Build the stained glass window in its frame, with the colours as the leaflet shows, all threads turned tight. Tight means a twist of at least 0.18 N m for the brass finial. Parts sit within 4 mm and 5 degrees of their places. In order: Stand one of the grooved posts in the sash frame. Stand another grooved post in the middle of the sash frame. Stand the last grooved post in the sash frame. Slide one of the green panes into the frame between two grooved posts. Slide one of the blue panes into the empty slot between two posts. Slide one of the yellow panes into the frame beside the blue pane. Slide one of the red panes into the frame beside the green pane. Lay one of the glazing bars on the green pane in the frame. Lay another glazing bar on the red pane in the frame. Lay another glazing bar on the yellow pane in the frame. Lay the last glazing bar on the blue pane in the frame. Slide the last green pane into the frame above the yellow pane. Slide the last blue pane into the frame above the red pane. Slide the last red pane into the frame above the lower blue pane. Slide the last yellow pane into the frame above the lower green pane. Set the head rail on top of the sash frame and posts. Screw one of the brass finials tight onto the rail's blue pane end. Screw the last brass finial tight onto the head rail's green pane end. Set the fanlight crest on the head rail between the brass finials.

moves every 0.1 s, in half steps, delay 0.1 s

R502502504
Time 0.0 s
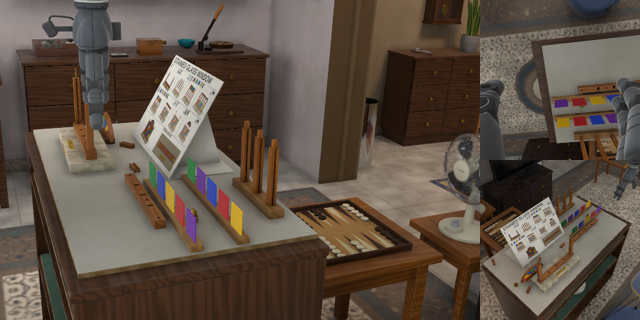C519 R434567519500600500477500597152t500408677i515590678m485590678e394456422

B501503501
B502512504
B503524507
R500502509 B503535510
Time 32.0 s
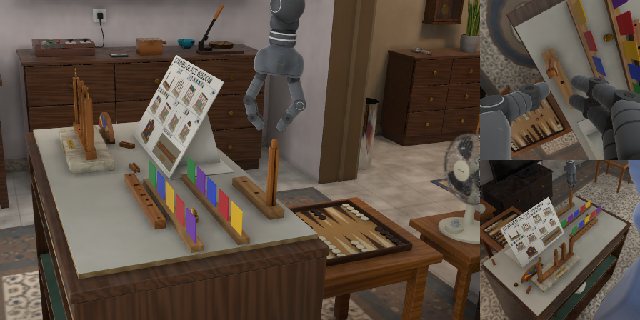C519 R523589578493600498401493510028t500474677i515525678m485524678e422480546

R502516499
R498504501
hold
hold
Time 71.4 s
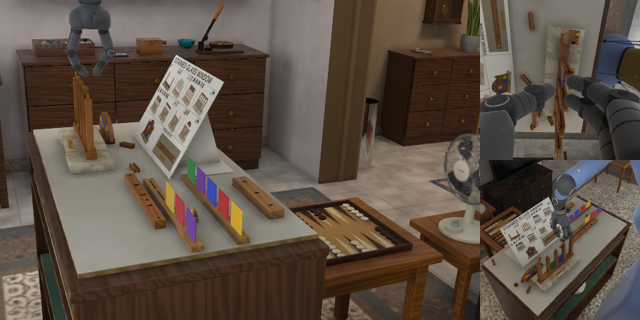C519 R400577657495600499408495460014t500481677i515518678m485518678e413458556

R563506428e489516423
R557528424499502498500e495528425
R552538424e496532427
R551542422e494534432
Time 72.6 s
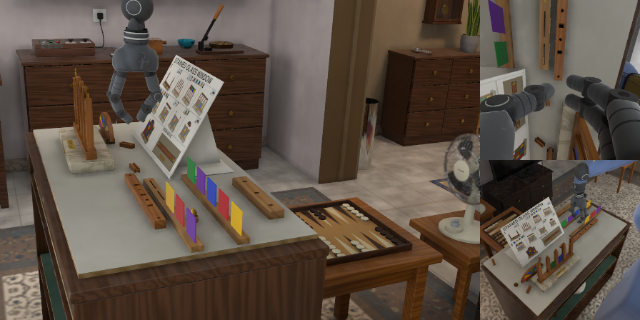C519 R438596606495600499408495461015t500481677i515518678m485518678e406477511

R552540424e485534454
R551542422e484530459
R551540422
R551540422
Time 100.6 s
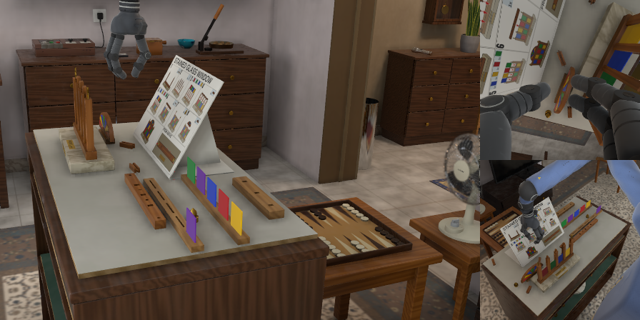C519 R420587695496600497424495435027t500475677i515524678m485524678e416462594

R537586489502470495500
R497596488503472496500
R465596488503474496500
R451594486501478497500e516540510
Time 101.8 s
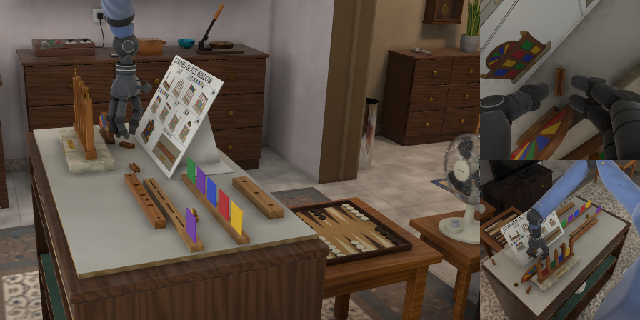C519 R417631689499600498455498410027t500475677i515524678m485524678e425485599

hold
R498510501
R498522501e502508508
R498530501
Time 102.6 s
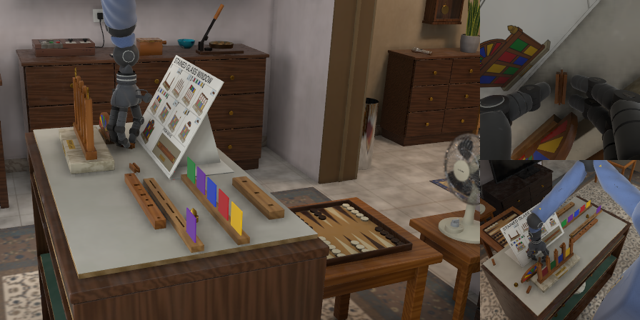C519 R417639689499600498455498410027t500475677i515524678m485524678e426489602

hold
R498502501t500504500i500496500m500496500
Rt500505500i500495500
Rt500505500i500495500m500496500
Rt500505500i500495500m500496500
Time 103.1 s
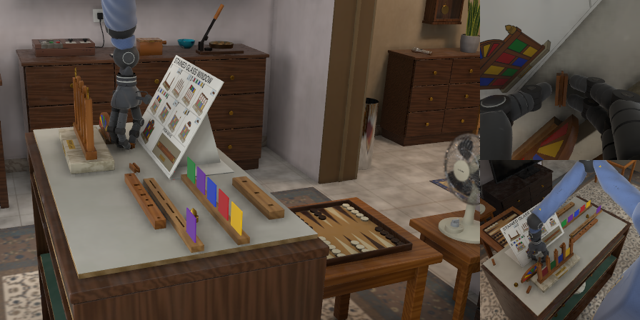C519 R417640689499600499455499410021t500478677i515522678m485521678e427490602

Rt500505500i500495500m500496500
Rt500505500i500495500m500496500
Rt500501500i500499500m500499500
Rt500503498i500498499m500498499
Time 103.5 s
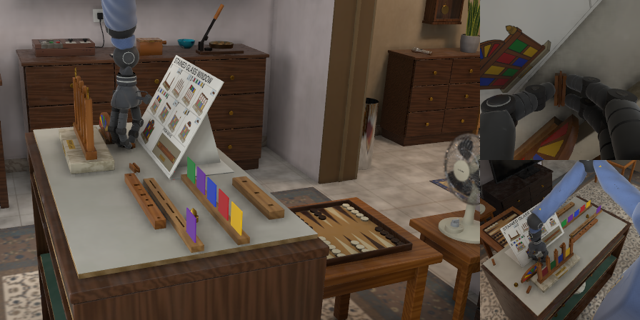C519 R417640689499600499455499410013t500482677i515517679m485518678e427490602

Rt500506497i500495498m500496498
Rt500508497i500494498m500495498
Rm500495498
hold
hold
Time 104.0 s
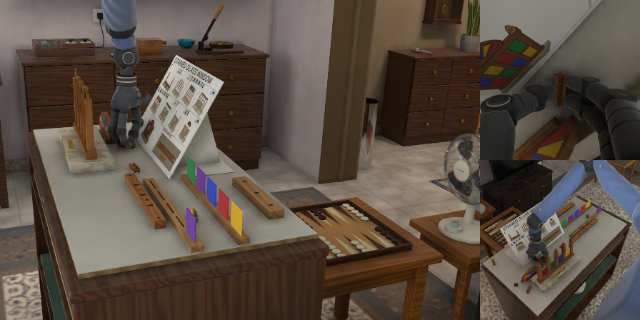C519 R417640689499600499455499410012t500483676i515517678m485517678e427490602

R497486499
R497466499
R507444497500506500500
R519428489500512500500e488450466
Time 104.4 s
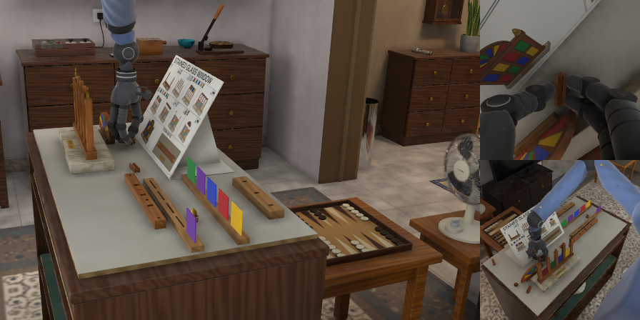C519 R417635689499600499455499411012t500483676i515517678m485517678e426488600

R531418481498516501500
R539410475498520501500
R542408471500524500500
R535406472500526500500
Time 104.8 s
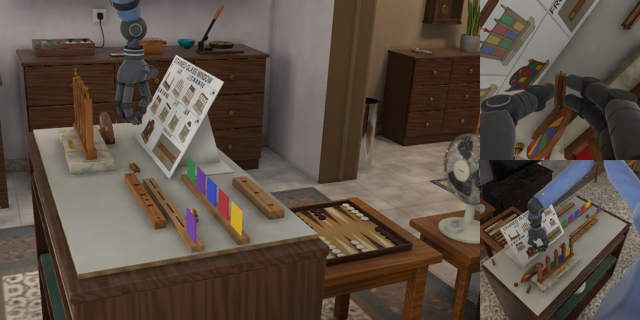C519 R425616684499600499443499418012t500483676i515517678m485517678e423477591

R512404474498530501500e479448457
R484404481498532501500e475446463
R448418489498532501500e476454469
R421434493498530501500
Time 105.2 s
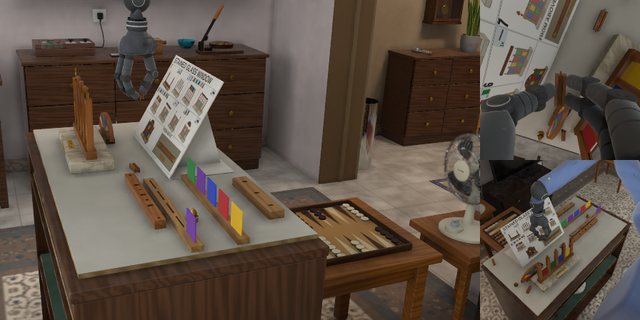C519 R426595679499600500426499433012t500483676i515517678m485517678e419466580

R404450500498526501500
R398462505498524501500
R396466506498524501500e486474507
R396466506498522501500e485472510
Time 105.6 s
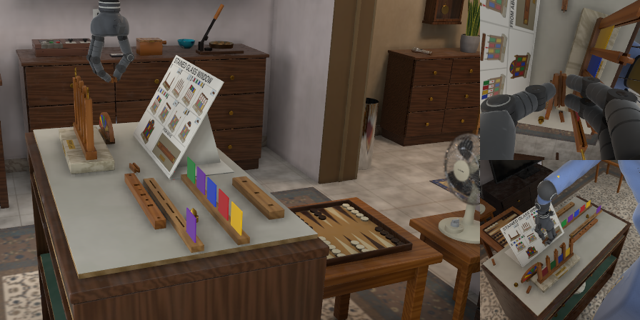C519 R406584679499600500414499449012t500483676i515517678m485517678e416460576

R405472506498520501500e488478508
R418482504499518503500i500494497e491486509
R446500504499512503500
R472516502
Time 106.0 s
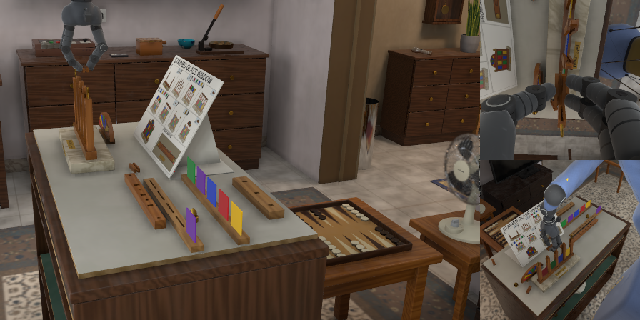C519 R387578679499600499407499463012t500483676i515516678m485517678e412454579

R487518502
hold
hold
hold
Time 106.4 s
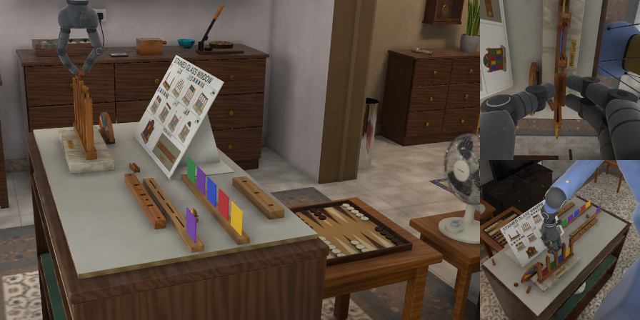C519 R385581679498600499407498463012t500483676i515516678m485517678e413455581

hold
R498508501501502502500
R497516499503504501500
R497516499503504501500
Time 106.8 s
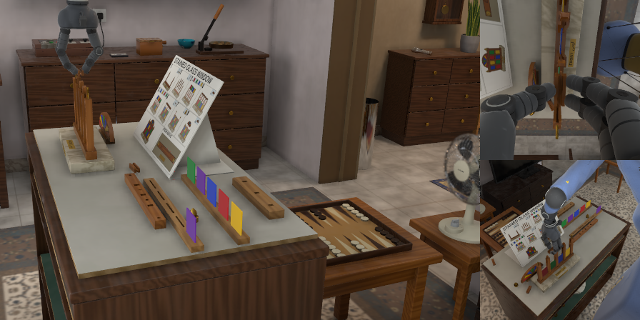C519 R385582679498600500407498464012t500483676i515516678m485517678e413456580

R496512500503504501500
R496510502
R496508502
R496512502
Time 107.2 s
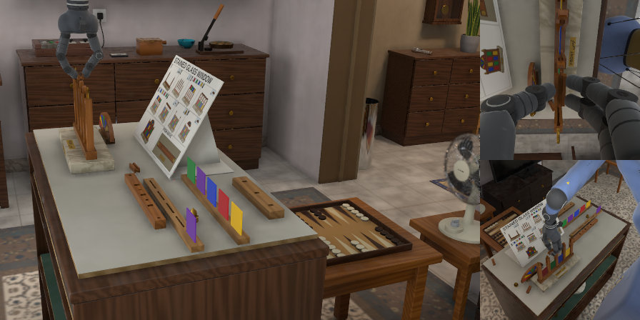C519 R385584679497600501406498466012t500483676i515516678m485517678e415459579

R496518502
R498520501
R498520501
R497518499
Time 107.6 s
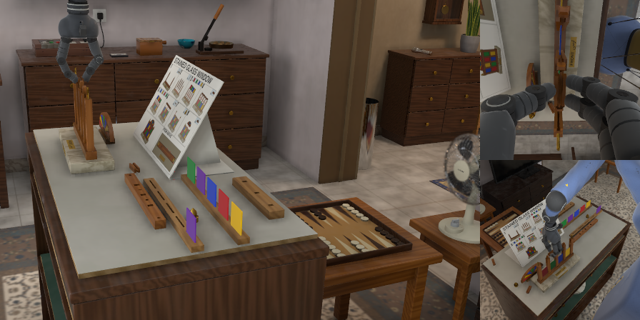C519 R385588679497600501406498466012t500483676i515516678m485517678e416461580

R496518500
R496518502
R496518502e503504501
R498524501
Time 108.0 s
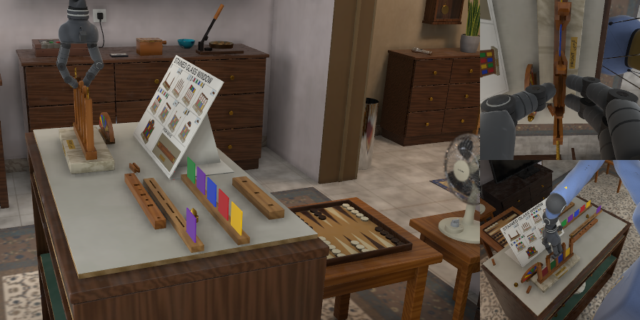C519 R385591679497600501406498466012t500483676i515516678m485517678e418463581

R498532501
R496540502
R496542502
R496544502500498500500
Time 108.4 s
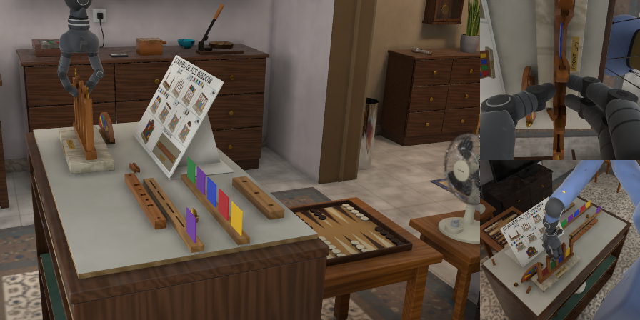C519 R385599679497600501406497466012t500483676i515516678m485517678e419467583

R496546502e510524511
R498538501
R498528501
R498520501
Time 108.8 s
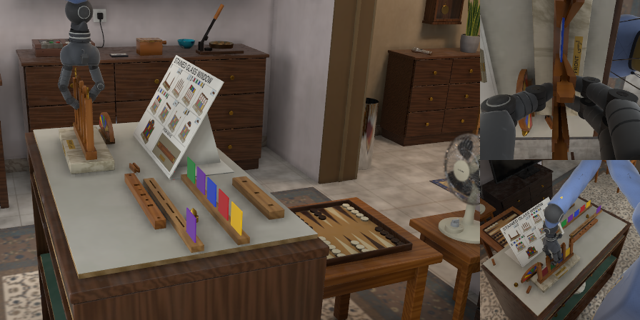C519 R385607679497600501406497465012t500483676i515516678m485517678e422472587

R497516499
hold
R496504502
hold
hold
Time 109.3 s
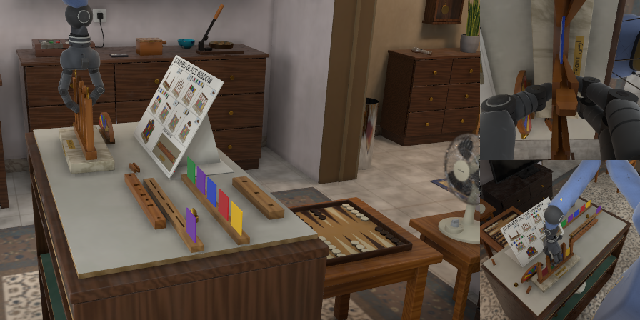C519 R385610679497600501406497465012t500483676i515516677m485517677e423475587

Rt500505498i500496499m500496499
Rt500502500i500499500m500499500
Rt500499500i500501500m500501500
Rt500498500i500502500m500502500
Rt500497500i500503500m500503500
hold
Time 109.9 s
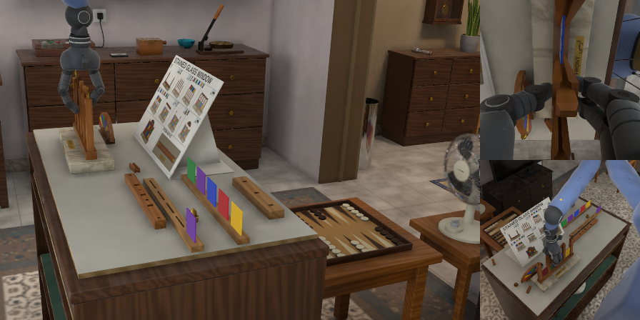C519 R385610679497600501406497465015t500481677i515518678m485519678e423475587

Rt500498500i500501500m500501500
Ri500501500
Rt500499500m500501500
Rt500499500i500501500
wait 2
R498486501
R498466501
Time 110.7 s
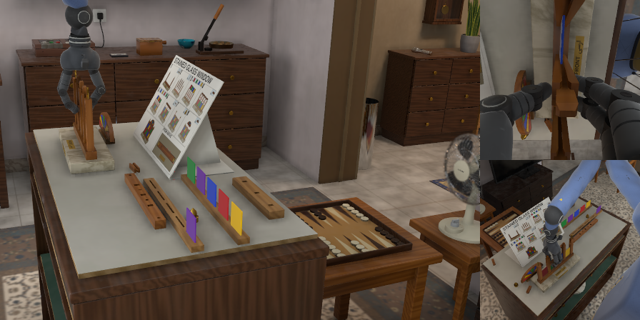C519 R385610679497600501406497465021t500477677i515521678m485521678e423475587

R496442502
R496424500e476446474
R496410502e469436468
R499400507500498500500t500497500i500503500m500503500e466436470
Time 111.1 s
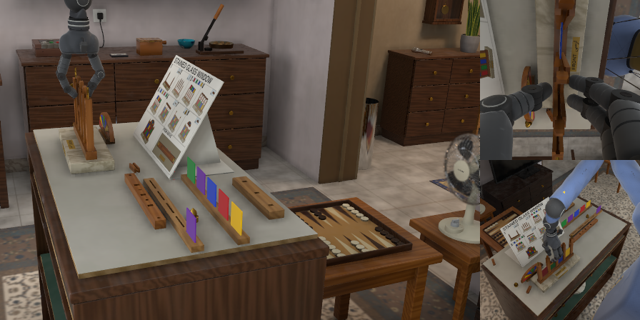C519 R385596679497600501406498466021t500477677i515521678m485521678e420467583

R507406523500492500500e467444487
R515422546498486501500
R525468570497478499500
R532514589497470499500
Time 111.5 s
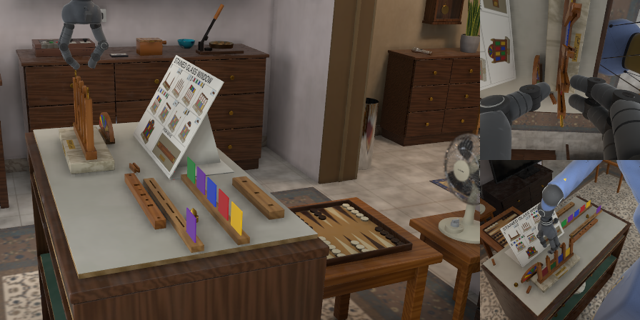C519 R388577685497600501409498458027t500475677i515523678m485524678e413455582

R534544594500468500500e501518590
R533552591500468500500
R531552587501470497500
R531552587503470496500
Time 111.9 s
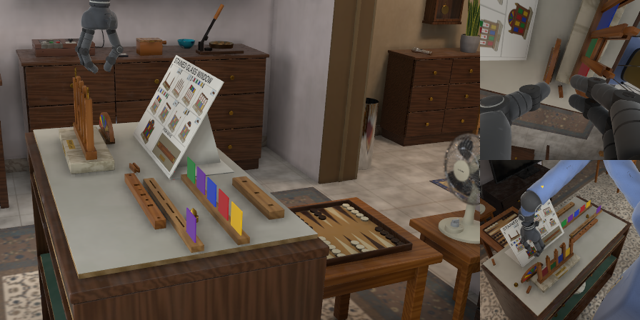C519 R396586705496600499422496438027t500475677i515524678m485524678e412458601

R532554589503470496500
R532554589501470497500
R532554589501470497500e482530591
R534554588501468497500e478530588
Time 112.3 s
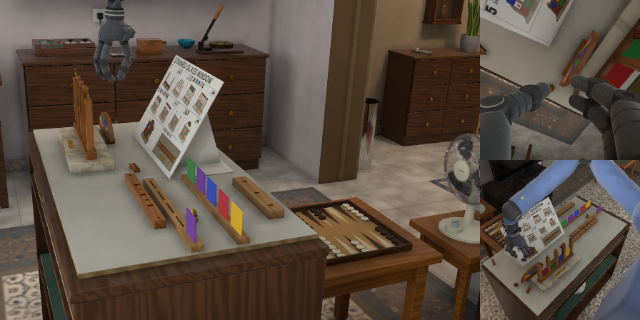C519 R403597724497600498438496422027t500474677i515524678m485524678e411465622

R539554586503468496500e477536586
R545554580503468496500e477540582
R554556571504468498500e479544577
R564556564503468496500e481550571
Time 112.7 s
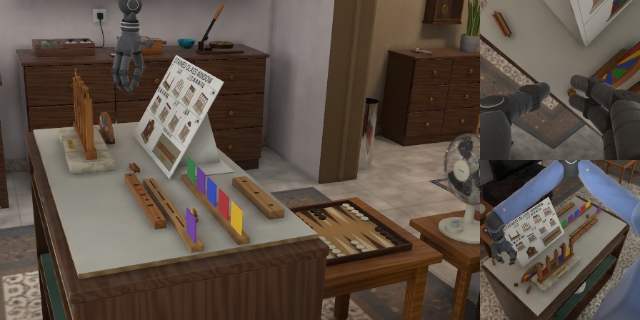C519 R412608742498600497459497409027t500474677i515524678m485524678e405473641

R573554556503468496500e496572557
R583552547503468496500e508592545
R589552537501470497500e507596541
R588550531501470497500e501598544
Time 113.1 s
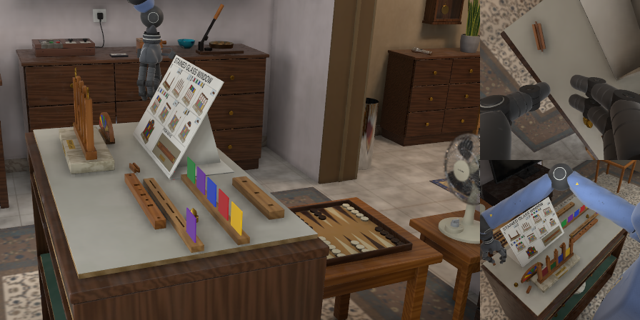C519 R429619754498600498482497402027t500474677i515524678m485524678e404487654

R577546527501472497500e497594539
R563544521501478497500e491586537
R539540512500488496500e490562529
R515534504500494496500
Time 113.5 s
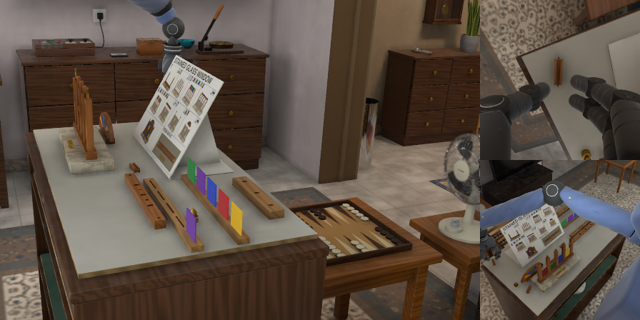C519 R445628760498600498500498400027t500474677i515524678m485524678e403507663

R503520501
hold
R499502498
hold
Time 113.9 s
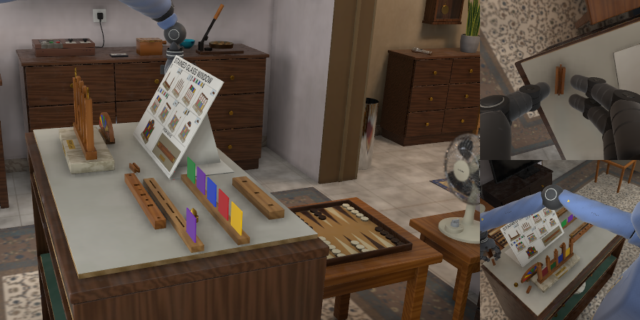C519 R446631761500600498502498400027t500474677i515524678m485524678e402511665

hold
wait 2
R496500497
hold
hold
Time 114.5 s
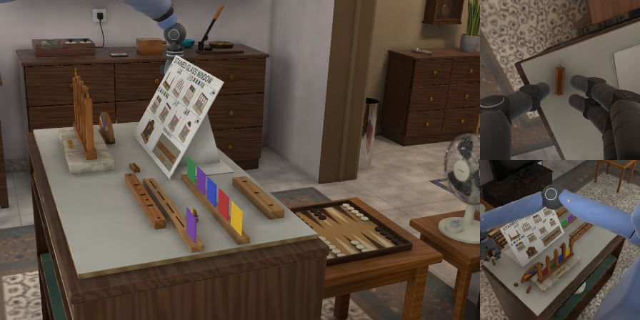C519 R447631760500600498502498400027t500474677i515524678m485524678e403511665

hold
R497510499
R498522501
R500530500
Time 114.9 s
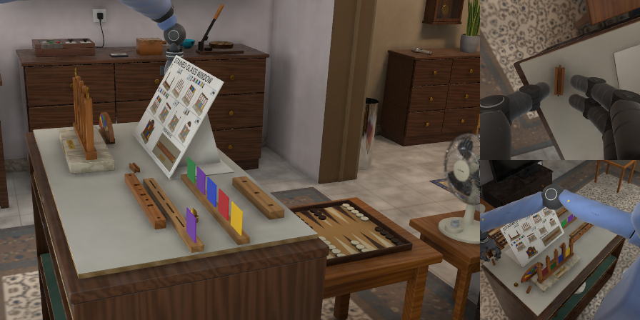C519 R446633760500600498502498400027t500474677i515524678m485524678e403511665

R500534500503500501500
R498530501
R500522500
R498510501
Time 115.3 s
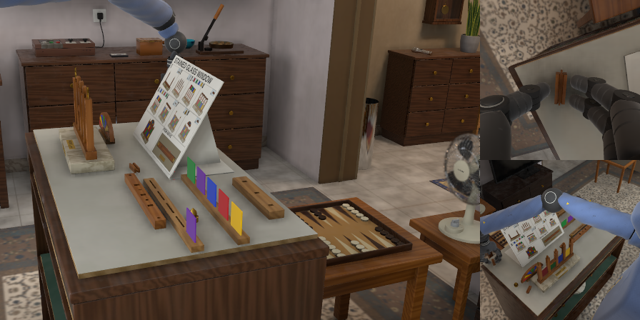C519 R447639761499600499502499400027t500474677i515524678m485524678e403516665

R497504499
Rt500505500i500496500m500495500
hold
Rt500505500i500496500m500495500
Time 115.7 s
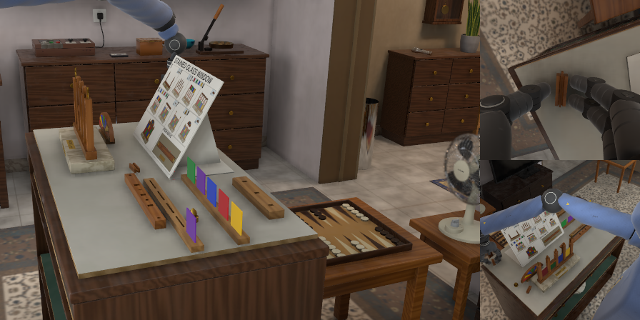C519 R447640761500600499502499400023t500477677i515522678m485522678e403517665

Rt500505500i500496500m500495500
Rt500505500i500496500m500495500
Rt500505500i500496500m500495500
Rt500501500i500501500m500499500
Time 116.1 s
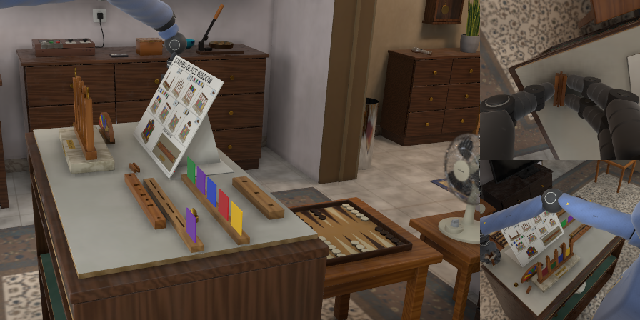C519 R447640761500600500502500400014t500481677i515518678m485517678e403517665

Rt500504498i500498499m500498499
Rt500507497i500496498m500496498
Rt500508497i500494498m500494498
hold
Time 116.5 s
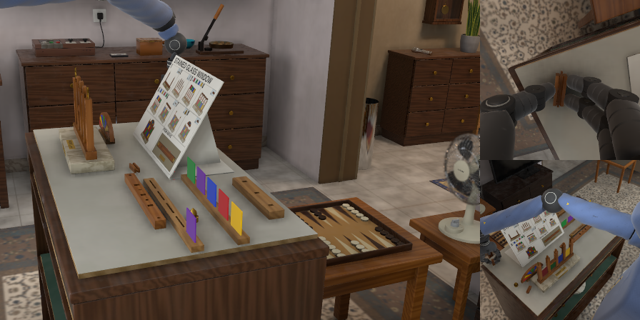C519 R447640761500600499502499400012t500482676i515517678m485516678e403517665

hold
R496488497
R494470496
R478452495500506500500
R454444493500514500500
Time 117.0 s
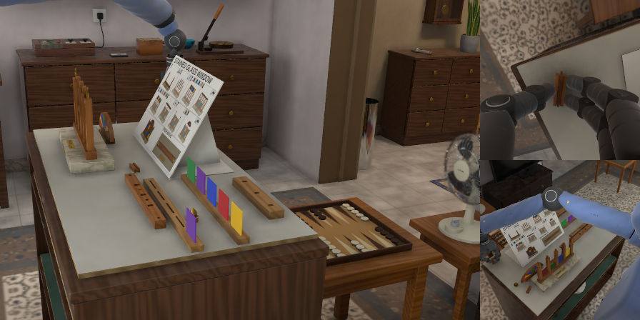C519 R446635761500600499501499400012t500482676i515517678m485516678e404514664

R430446487498522501500
R413450484498528501500
R407452483498530501500
R409450477498532501500
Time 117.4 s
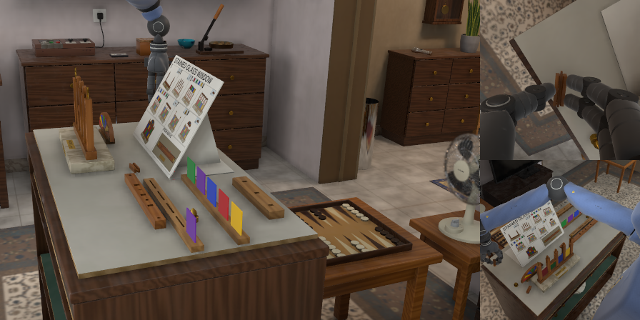C519 R431624758500600499483499401012t500482676i515517678m485516678e408504656

R412448469498532501500e509454467
R418446459499532503500e505440464
R426444447497532504500e508442456
R435444438499532503500e506432448
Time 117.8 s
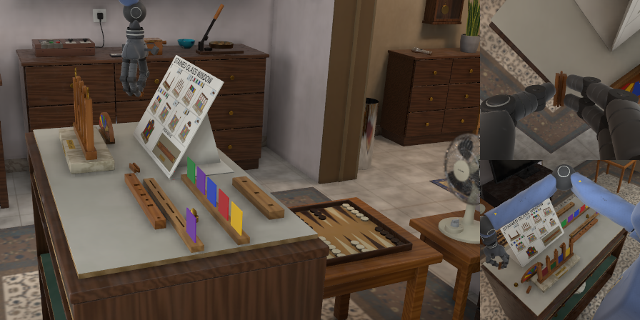C519 R412612750500600499460499408012t500482676i515517678m485516678e411494647

R444444429499532503500e509438440
R450444424497532504500e516456432
R454446422497532504500e510450433
R454446422499530503500e501436433
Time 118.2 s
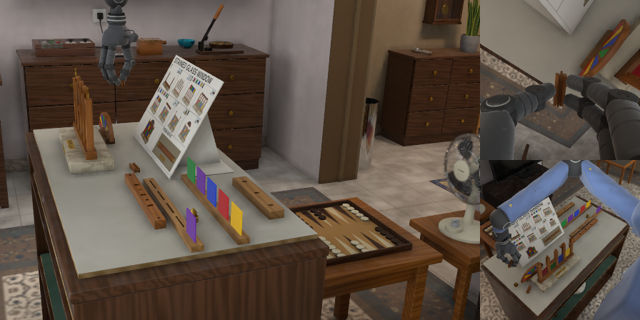C519 R401599734500600499439499421012t500482676i515517678m485516678e414481633

R452444423498530501500e502444430
R454444422496532502500e506462430
R456446422497532504500e497450430
R456446422499530503500e485432427
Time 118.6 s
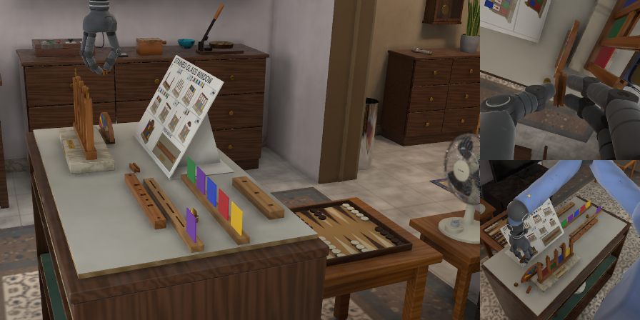C519 R391587717500600500422500437012t500482676i515517678m485516678e415469617

R454446422499530503500e487444426
R453450425497530504500
R462478434496526502500
R469508449496522502500
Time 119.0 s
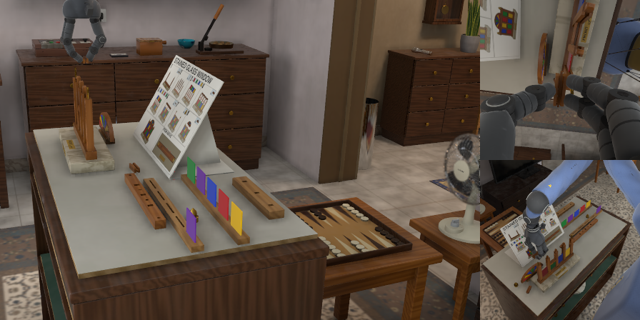C519 R382576700499600500410500456012t500482676i515517678m485516678e412458601

R482528471497514504500
R491530491
R496520500
hold
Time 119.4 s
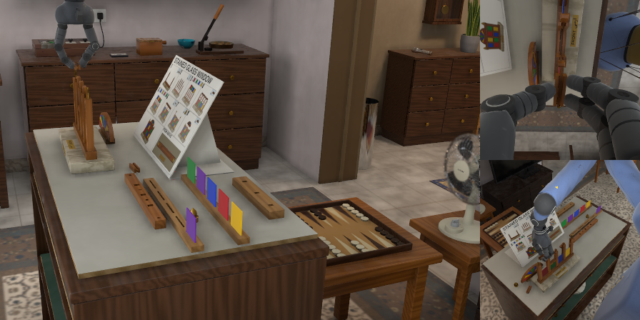C519 R379581694498600500407498464012t500482676i515517678m485516678e415461596

hold
hold
R496508500500498500500
R496516502500496500500
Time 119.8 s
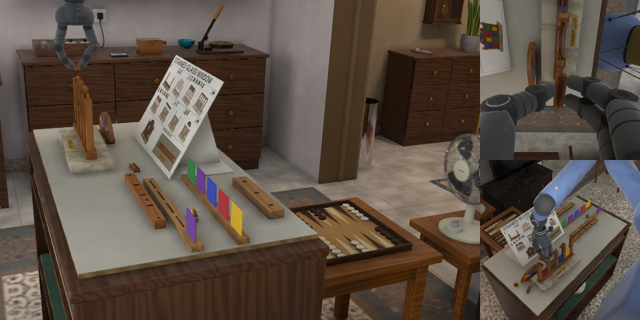C519 R379581694498600499407498463012t500482676i515517678m485516678e415461596

R496520502500494500500
R496518502m500494497
R498520501502498499500
R498520501
